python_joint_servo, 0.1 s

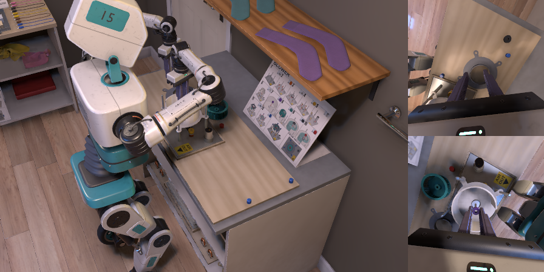R joints 107 -1 -94 90 -73 86 -19, 369 83 970, 0 0 -100, -95 -31 0, 20. L joints 123 63 -122 109 -77 84 -17, 426 330 946, 0 0 -100, 85 53 0, 45. Torso joints 333. Base. Camera -227 -1247 2142, 34 64 -69, 89 -46 0
right.servo_j([1.861, -0.018, -1.643, 1.564, -1.279, 1.501, -0.328])
right.gripper.move(0.020)
left.servo_j([2.144, 1.101, -2.125, 1.897, -1.348, 1.463, -0.303])
left.gripper.move(0.045)
torso.move(0.333)
base.move(0.000, 0.000, 0.000)

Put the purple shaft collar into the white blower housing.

right.servo_j([1.855, -0.014, -1.648, 1.570, -1.286, 1.494, -0.326])
right.gripper.move(0.000)
